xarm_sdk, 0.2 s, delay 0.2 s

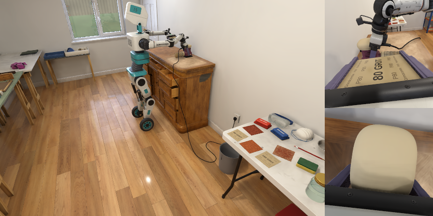R 692 -66 977, 35 -1 -93, -4 -100 -1, 98. L 620 112 1125, 11 -94 -31, -99 -12 0, 111. Base. Camera -663 -2269 1669, 34 79 -52, 91 -42 -4
right.set_servo_cartesian([692.1, -65.8, 977.1, -179.7, -20.8, -2.3])
right.set_gripper_position(648)
left.set_servo_cartesian([620.0, 111.7, 1124.6, -179.3, -71.7, -83.9])
left.set_gripper_position(739)
base.move(0.0, 0.0, 0.0)

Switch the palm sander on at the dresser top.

right.set_servo_cartesian([702.2, -69.2, 954.2, -179.6, -20.1, -2.5])
right.set_gripper_position(583)
left.set_servo_cartesian([623.4, 111.2, 1122.3, -180.1, -71.7, -83.2])
left.set_gripper_position(664)
